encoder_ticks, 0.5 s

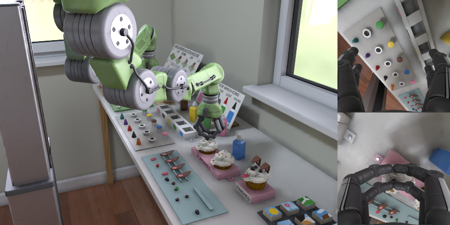R joints -37 29 36 22 146 107 -126, 525 139 66, 0 0 -100, 64 -77 0, 0, tips 18 -8 131, 18 7 131, -18 7 131, -18 -8 131. L joints 46 2 68 39 126 140 -130, 415 540 167, 0 0 -100, 86 -50 0, 126, tips 18 74 147, 18 -74 147, -18 -74 147, -18 74 147. Torso joints 787. Base. Camera -33 -890 639, 33 87 -37, 93 -36 -2
1626,2383,2462,2300,3712,3261,609,0,18,-8,131,18,7,131,-18,7,131,-18,-8,131,2568,2066,2822,2496,3486,3638,573,126,18,74,147,18,-74,147,-18,-74,147,-18,74,147,787,0,0,2048

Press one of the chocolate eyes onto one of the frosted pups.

1627,2387,2451,2300,3717,3250,614,0,18,-4,129,18,2,129,-18,1,128,-18,-2,128,2567,2067,2821,2496,3486,3637,574,126,18,74,147,18,-74,147,-18,-74,147,-18,74,147,787,0,0,2048
